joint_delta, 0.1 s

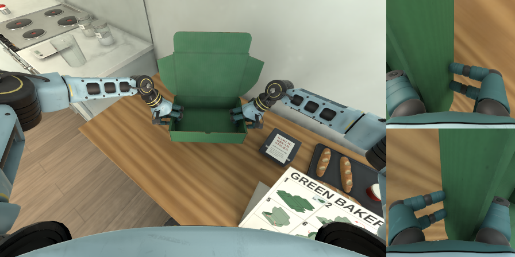R joints 64 50 -80 85 -83 65 120, 515 -188 94, 1 43 -90, 5 90 43, 8, tips 19 -15 108, 19 10 107, -19 10 107, -19 -14 108. L joints 91 30 -119 78 -57 48 118, 527 82 96, -3 -43 -90, 4 90 -43, 7, tips 19 4 107, 19 -19 109, -19 -19 108, -19 5 107. Torso joints 794. Base. Head 0 56. Camera 126 -1 642, 56 0 -83, 0 -100 0

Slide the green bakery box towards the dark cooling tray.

R448449485417487442447492t500505497i500496498m500493494r500508496 L412455503413498458452493t500495496i500506497m500507496r500493495
